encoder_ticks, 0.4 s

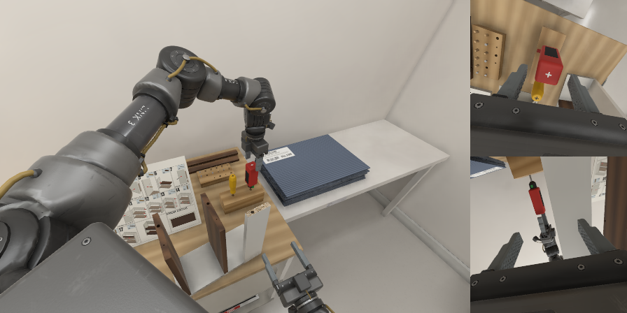R joints 19 24 -83 105 28 -4 23, 402 64 164, 59 81 0, -81 59 1, 90. L joints 102 23 -126 71 -63 20 -70, 631 288 242, 1 0 -100, -49 -87 0, 66. Torso joints 931. Base. Head 32 42. Camera 121 45 773, 63 40 -67, 54 -84 0
2260,2326,1098,3237,2364,2007,2307,90,3205,2312,616,2855,1332,2274,1251,66,931,0,0,2048,2418,2525

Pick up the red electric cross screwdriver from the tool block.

2260,2326,1098,3237,2364,2007,2306,90,3126,2303,612,2818,1382,2231,1256,66,931,0,0,2048,2417,2525
